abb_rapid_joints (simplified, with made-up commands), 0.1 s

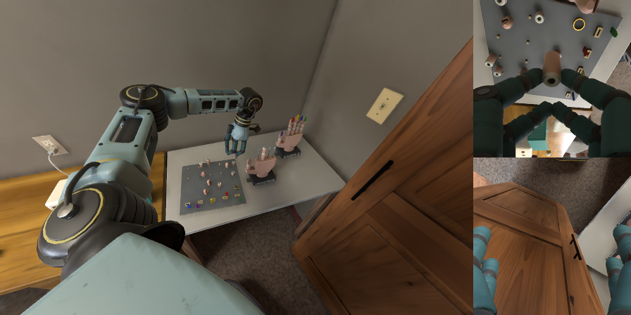R joints 161 26 -126 69 -34 115 126, 398 -189 605, 0 0 -100, 0 100 0, 112, tips 19 -66 131, 19 66 131, -19 66 131, -19 -66 131. L joints 100 55 -108 83 -84 98 -91, 472 366 201, -27 15 -95, -47 -88 0, 12, tips 18 14 131, 19 -15 131, -19 -6 128, -19 6 128. Torso joints 710. Base. Head 39 46. Camera 116 52 652, 54 44 -72, 63 -78 0
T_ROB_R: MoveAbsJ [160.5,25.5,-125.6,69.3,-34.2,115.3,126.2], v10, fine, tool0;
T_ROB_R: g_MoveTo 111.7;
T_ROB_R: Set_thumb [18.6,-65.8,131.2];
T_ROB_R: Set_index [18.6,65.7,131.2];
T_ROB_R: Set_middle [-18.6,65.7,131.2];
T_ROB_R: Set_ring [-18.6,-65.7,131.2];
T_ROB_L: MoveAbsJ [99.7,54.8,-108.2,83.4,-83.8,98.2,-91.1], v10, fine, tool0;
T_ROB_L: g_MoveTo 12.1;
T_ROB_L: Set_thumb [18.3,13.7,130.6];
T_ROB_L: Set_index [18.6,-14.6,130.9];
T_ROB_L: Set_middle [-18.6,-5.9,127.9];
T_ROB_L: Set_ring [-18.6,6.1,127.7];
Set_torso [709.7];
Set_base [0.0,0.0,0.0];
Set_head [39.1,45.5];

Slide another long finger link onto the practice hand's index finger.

T_ROB_L: MoveAbsJ [102.3,45.5,-105.3,75.4,-81.3,103.8,-93.5], v400, fine, tool0;
T_ROB_L: g_MoveTo 0.0;
T_ROB_L: Set_thumb [18.3,4.7,126.6];
T_ROB_L: Set_index [18.6,0.9,124.4];
T_ROB_L: Set_middle [-18.6,1.1,124.2];
T_ROB_L: Set_ring [-18.6,-0.9,124.0];
Set_base [-0.2,0.0,0.0];
Set_head [38.9,45.5];
